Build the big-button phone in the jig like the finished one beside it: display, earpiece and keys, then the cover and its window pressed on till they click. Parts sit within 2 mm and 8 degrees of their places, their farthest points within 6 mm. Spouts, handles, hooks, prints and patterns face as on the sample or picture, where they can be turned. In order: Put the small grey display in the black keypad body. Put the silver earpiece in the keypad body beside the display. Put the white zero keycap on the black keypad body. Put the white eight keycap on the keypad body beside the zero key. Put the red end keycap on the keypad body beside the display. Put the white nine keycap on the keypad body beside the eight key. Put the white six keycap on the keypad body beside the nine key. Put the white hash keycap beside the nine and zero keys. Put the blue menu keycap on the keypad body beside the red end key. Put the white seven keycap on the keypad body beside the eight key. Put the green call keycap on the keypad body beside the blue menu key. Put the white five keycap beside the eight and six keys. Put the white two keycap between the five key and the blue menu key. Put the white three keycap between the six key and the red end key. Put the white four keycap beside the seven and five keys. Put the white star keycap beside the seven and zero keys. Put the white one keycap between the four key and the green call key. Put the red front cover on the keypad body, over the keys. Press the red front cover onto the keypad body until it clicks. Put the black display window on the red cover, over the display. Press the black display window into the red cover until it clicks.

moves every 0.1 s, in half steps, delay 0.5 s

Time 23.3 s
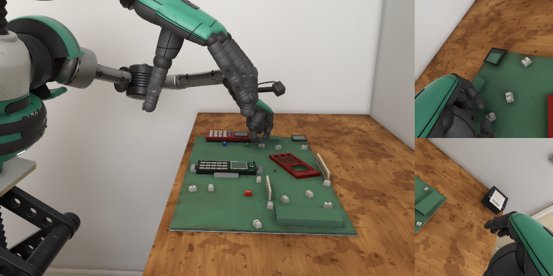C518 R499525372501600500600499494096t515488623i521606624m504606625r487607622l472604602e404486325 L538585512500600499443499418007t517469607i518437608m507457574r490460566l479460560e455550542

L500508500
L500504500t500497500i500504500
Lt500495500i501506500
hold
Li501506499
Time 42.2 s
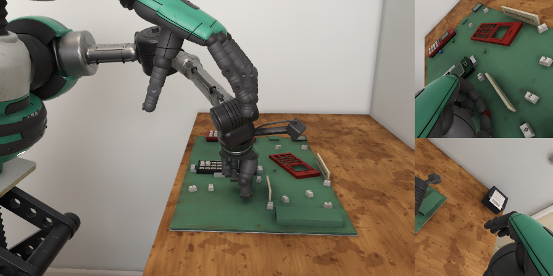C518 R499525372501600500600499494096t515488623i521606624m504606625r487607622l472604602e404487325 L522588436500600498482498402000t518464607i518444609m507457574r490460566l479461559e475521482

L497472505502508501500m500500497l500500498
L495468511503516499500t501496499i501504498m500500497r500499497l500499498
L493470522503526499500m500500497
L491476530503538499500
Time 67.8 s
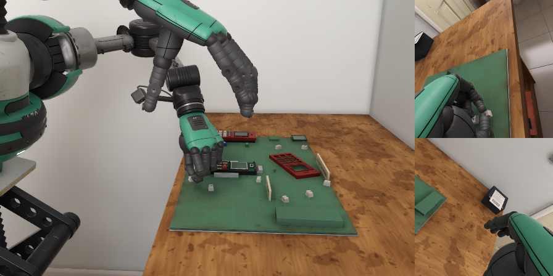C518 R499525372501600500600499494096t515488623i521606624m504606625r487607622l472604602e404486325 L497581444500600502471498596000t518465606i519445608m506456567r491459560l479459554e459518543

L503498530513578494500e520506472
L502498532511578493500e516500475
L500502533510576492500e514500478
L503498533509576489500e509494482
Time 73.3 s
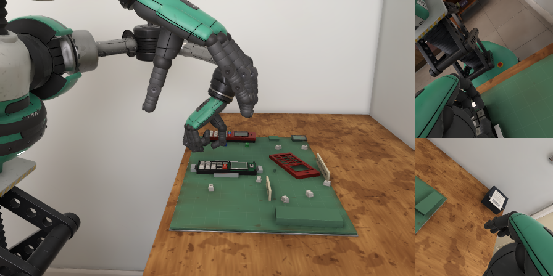C518 R499526372501600500600499494096t515488623i521606624m504606625r487607622l472604602e404487325 L505580483520598499598481508008t517469606i518437608m506456574r490460566l478461559e462522540

L517522548501496510500
L511520531501498506500
L505512515
hold
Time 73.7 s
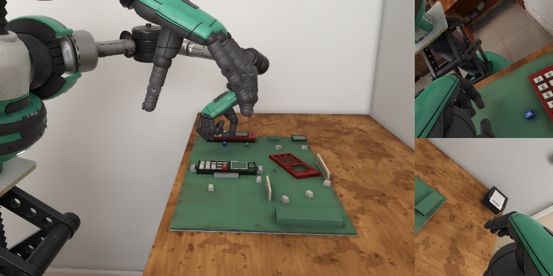C518 R499526372501600500600499494096t515488623i521606624m504606625r487607622l472604602e404487325 L511581505506600498599494515008t517469606i518437608m506456574r490460566l478461559e461523541

L500500500500500500500
hold
hold
L500504500
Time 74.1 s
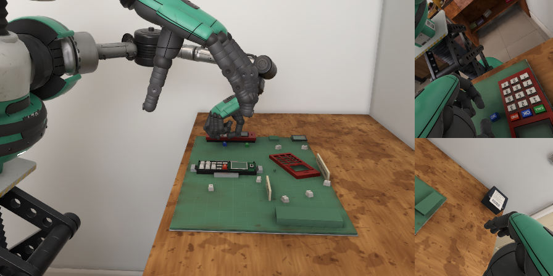C518 R499525372501600500600499494096t515488623i521606624m504606625r487607622l472604602e404487325 L514585512501600499599499517008t517469606i518437608m506456574r490460566l478461559e462525539

L500510500
L500514500
L500512500
L500508500
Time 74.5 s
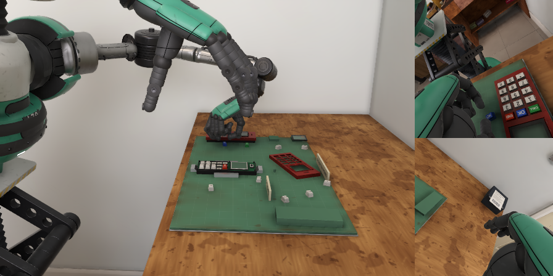C518 R499525372501600500600499494096t515488623i521606624m504606625r487607622l472604602e404487325 L514585512501600499599499517008t517469606i518437608m506456574r490460566l478461559e462525539

L500506500t500498500i500503500
Lt500495500i500505500
Li500505500
Li500505500
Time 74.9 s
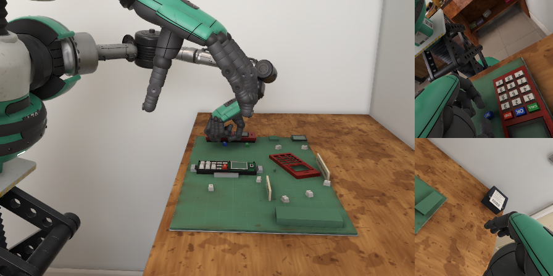C518 R499526372501600500600499494096t515488623i521606624m504606625r487607622l472604602e404487325 L514587512501600499599499517008t517469606i518437608m506456574r490460566l478461559e463526539

Li501505500
Lt500499500i501505500
Lt500498500i501505499
Lt500500499i500502498
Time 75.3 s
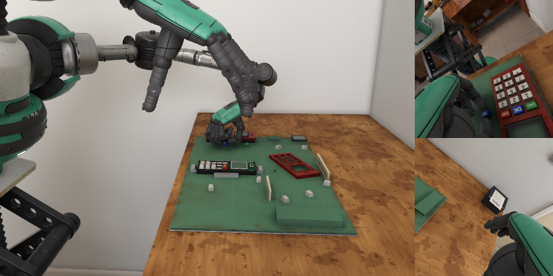C518 R499525372501600500600499494096t515488623i521606624m504606625r487607622l472604602e404487325 L514588512501600499599499517002t517466606i518441608m506456574r490460566l478461559e463527539

L500498500t500498498m500500497r500500497l501499498
L500492500i500502498
L498484499500498500500t501496499i501504499m500500497r500500497l501500497
L498474496500492500500m500500497r500500497l500500498
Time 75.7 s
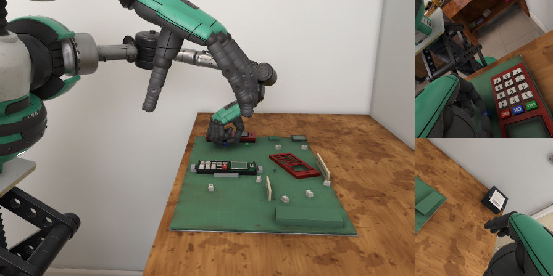C518 R499525372501600500600499494096t515488623i521606624m504606625r487607622l472604602e404487325 L514588512501600499599499517000t517465606i519445609m506456574r490460566l478461559e463527539

L499468494500482500500m500500497l500500498
L500470488500470500500m500500497r500499498l500500498
L499478483500458500500e490490513
L498488477500444500500m500500498r500499498l500499498
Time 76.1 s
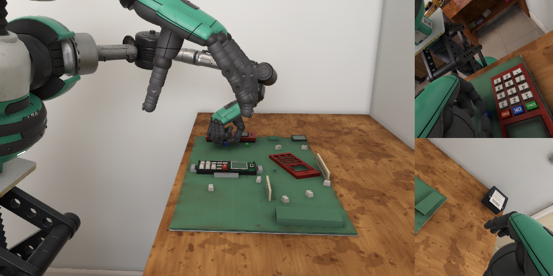C518 R499526372501600500600499494096t515488623i521606624m504606625r487607622l472604602e404487325 L514587512501600499599499517000t517465606i519445608m506456571r490460563l479460558e463526539

L497496475500434500500
L497502470500426500500
L498502466500424500500e464500539
L498500461500422500500e461496539
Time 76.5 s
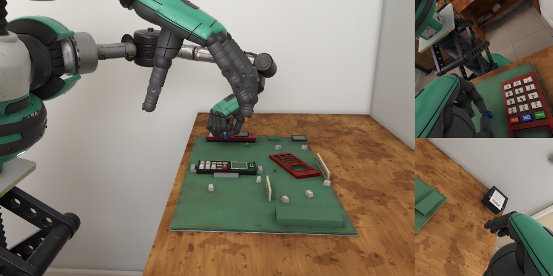C518 R499525372501600500600499494096t515488623i521606624m504606625r487607622l472604602e404487325 L514581510501600499593499536000t518465607i519446609m506456568r490459560l479460555e461524541

L498500458500422500500e460498538
L497500456499422497500e454498540
L498500454499422497500
L499498452499422497500
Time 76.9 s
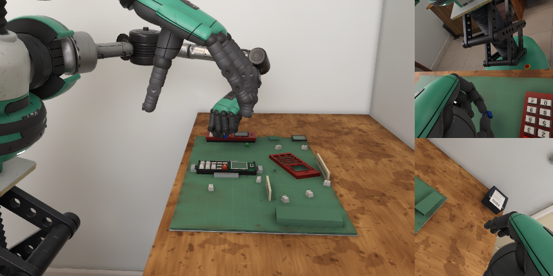C518 R499526372501600500600499494096t515488623i521606624m504606625r487607622l472604602e404486325 L514580504501600500564499577000t518465607i519446609m506456566r490459559l478459553e455525548

L499500452498422499500
L498502454501422498500
L498502454501422498500e477486514
L498498454499422497500e486480508
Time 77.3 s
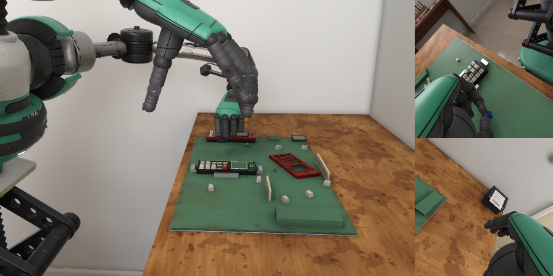C518 R499526372501600500600499494096t515488623i521606624m504606625r487607622l472604602e404487325 L513580496500600501520499598000t518465607i519446609m506456566r490459559l478459553e447524555

L499498457499422497500
L498498458498422499500
L498500461498422499500
L501498468499424497500
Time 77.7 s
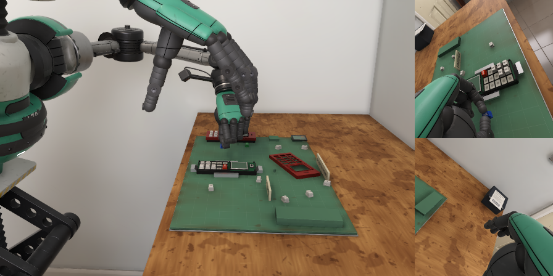C518 R499525372501600500600499494096t515488623i521606624m504606625r487607622l472604602e404487325 L513581485499600501458498591000t518465607i519446609m506456566r490459559l478459553e441523559

L502498471499426497500e541484469
L501500475499436497500
L501502479499448497500
L498508487500462500500
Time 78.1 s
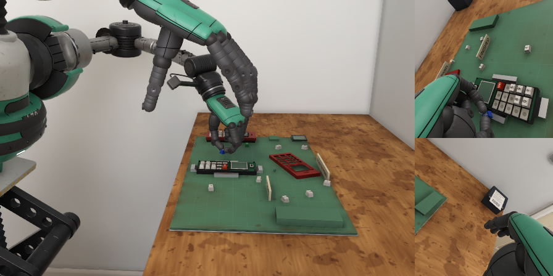C518 R499525372501600500600499494096t515488623i521606624m504606625r487607622l472604602e404486325 L513581478499600500421499561000t518465607i519446609m506456566r490459559l478459553e443520557

L501506491500474500500
L500504496500486500500
hold
hold
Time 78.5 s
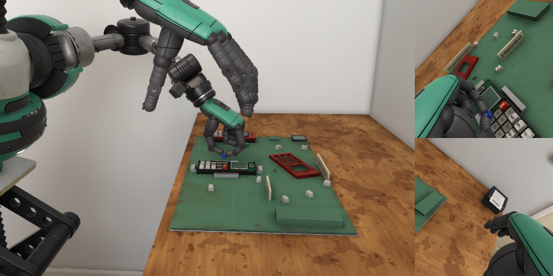C518 R499525371501600500600499494096t515488623i521606624m504606625r487607622l472604602e404486325 L513581472500600500402500518000t518465607i519446609m506456566r490459559l478459553e451518551

hold
L499502502499502494500
L499504502499502490500
L498506503498502492500
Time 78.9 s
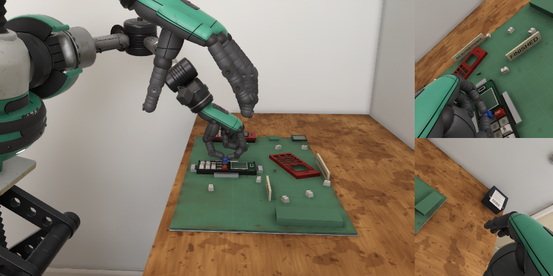C518 R499526372501600500600499494096t515488623i521606624m504606625r487607622l472604602e404486325 L513582470500600500400500501000t518465607i519446609m506456566r490459559l478459553e454518548

L497508501
L500508500
L500506500
L500504500
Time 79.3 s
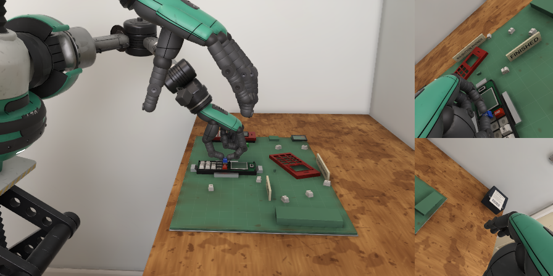C518 R499526372501600500600499494096t515488623i521606624m504606625r487607622l472604602e404486325 L513583470504600499400504502000t518465607i519446609m506456566r490459559l478459553e454519549

L500504500
L500502500
Lt501497498i500502499r500499500
Lt500499500i500501500r500499500
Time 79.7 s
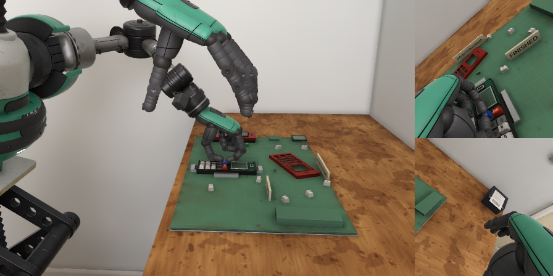C518 R499526372501600500600499494096t515488623i521606624m504606625r487607622l472604602e404486325 L513584470505600499400505503000t518465607i519446609m506456566r490459559l478459553e453520549

Lt500501500i500499500r500501500
Lt500502500r500501500
Lt500503500i500497500
Lt500503500i499494500m500500504r500500502l500500502
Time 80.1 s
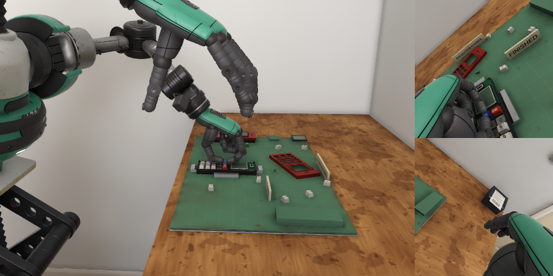C518 R499525372501600500600499494096t515488623i521606624m504606625r487607622l472604602e404486325 L513585470505600499400505503000t518465607i519446609m506456566r490459559l478459553e453520549

Lt500501500i499495499m500500505r500500504l500500503
Lt500499500m500500506l500500503
Lr500500503
L500496500l500500502
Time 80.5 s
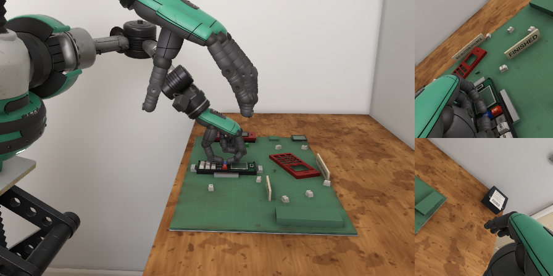C518 R499525372501600500600499494096t515488623i521606624m504606625r487607622l472604602e404486325 L513585470505600499400505503003t518467607i519443609m506456566r490459559l478459553e453520549

L500494500m500500502r500500502
L500494500r500500502
Ll501502502
Lr500500501
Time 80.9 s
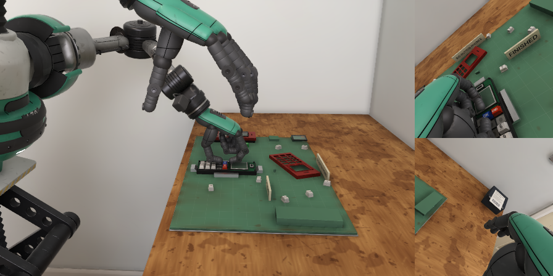C518 R499525372501600500600499494096t515488623i521606624m504606625r487607622l472604602e404486325 L513585470505600499400505503005t518467607i518439608m507456573r490459563l478459556e453520549

Ll500501501
L498498499
L498490499
L500484500l501500500e499490502
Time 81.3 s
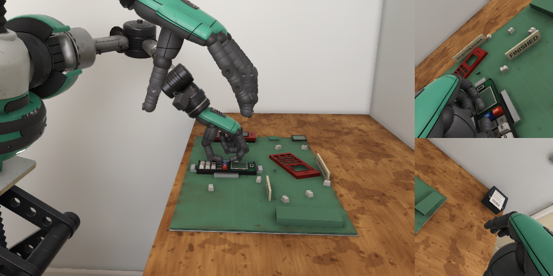C518 R499526372501600500600499494096t515488623i521606624m504606625r487607622l472604602e404486325 L513584470505600499400505503004t518467607i518439608m507456574r490460566l479461559e453520549

L509480494500502500500e504482493
L517484485502504501500t500502500i500498500e513488487
L529484473501508503500e521492478
L533500466501510503500e529498469
L544498459501512503500
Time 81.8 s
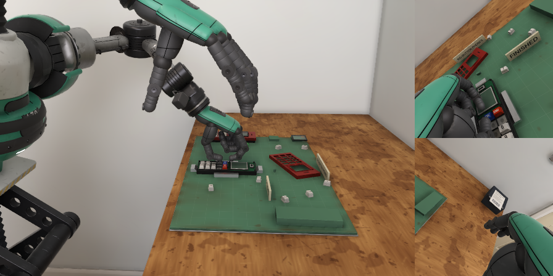C518 R499525372501600500600499494096t515488623i521606624m504606625r487607622l472604602e404486325 L513582470505600499400505503004t518467607i518439608m507456574r490460566l478461559e453519549

L546502456501512503500
L545508458500512504500
L540516462501510503500
L532520471501508503500
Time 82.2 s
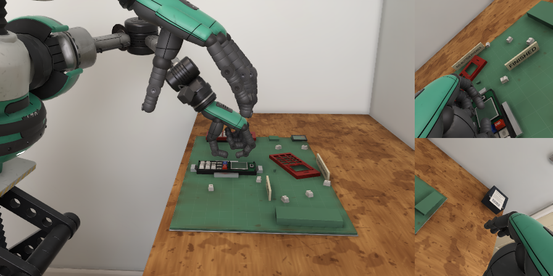C518 R499526372501600500600499494096t515488623i521606624m504606625r487607622l472604602e404487325 L518580466504600499400504508007t518469607i518437608m507456574r490460566l479461559e457517545

L520522479500506500500
L511512490
hold
hold
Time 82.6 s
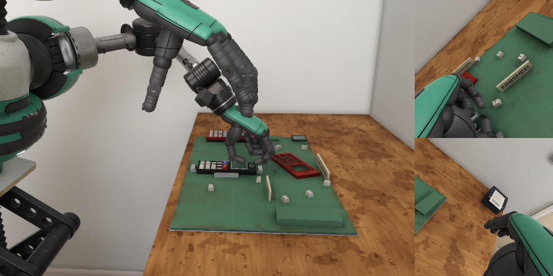C518 R499526372501600500600499494096t515488623i521606624m504606625r487607622l472604602e404486325 L528581457501600499401501516007t518469607i518437608m507456574r490460566l479461559e464517536

hold
L500506500
L500512500
L499514502499498502500
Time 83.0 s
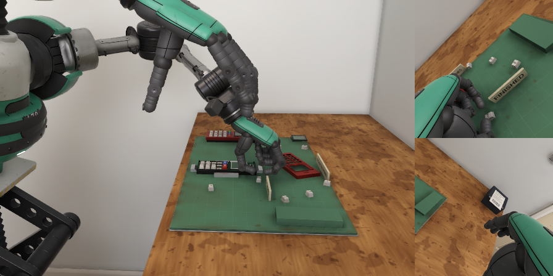C518 R499525372501600500600499494096t515488623i521606624m504606625r487607622l472604602e404486325 L531584454500600499402501519007t518469607i518437608m507456574r490460566l479461559e466519533

L499512502e502498497
L500508500
L500504500
L500502500
Lt500497500i500503500
